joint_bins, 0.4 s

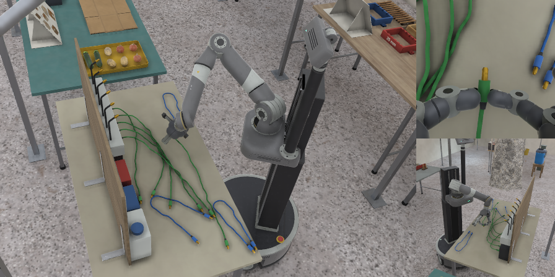R joints 37 60 70 128 113 -97 56, 525 43 865, 30 -40 -86, -49 -84 22, 7, tips 0 -18 157, 30 94 177, 0 12 160, -30 103 173. Torso joints 742. Base. Camera 231 1498 2454, 5 -68 -73, -98 -17 9

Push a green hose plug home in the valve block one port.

126 141 131 125 100 125 81 0 128 131 127 128 128 128 128 125 126 128 128 128 128 128 128 128
